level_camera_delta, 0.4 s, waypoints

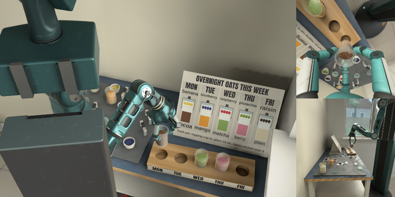R 30 1029 868, 0 100 0, -100 0 -10, 47, tips 0 -32 151, 27 16 152, -27 16 151. Base. Camera 2012, -2 70 72, 100 2 0

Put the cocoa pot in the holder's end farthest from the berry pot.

R500542499500500500485t500510497i484493494m515493495 B500500500
